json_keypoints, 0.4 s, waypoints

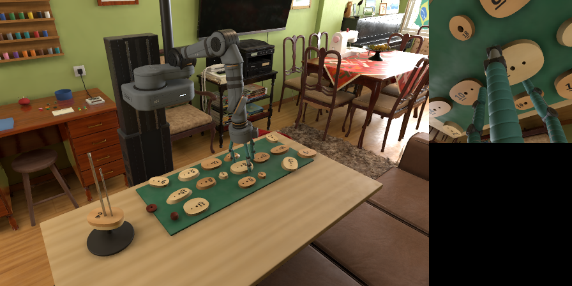R 452 244 828, 4 17 -98, 12 -98 -17, 87. Base. Camera 1218 -492 1526, -70 52 -49, 59 80 -1
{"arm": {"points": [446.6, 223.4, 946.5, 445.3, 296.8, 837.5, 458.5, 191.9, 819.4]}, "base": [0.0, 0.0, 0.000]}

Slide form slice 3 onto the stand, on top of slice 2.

{"arm": {"points": [446.3, 222.6, 986.6, 445.5, 292.1, 876.9, 457.9, 195.0, 860.2]}, "base": [0.0, -0.1, 0.000]}
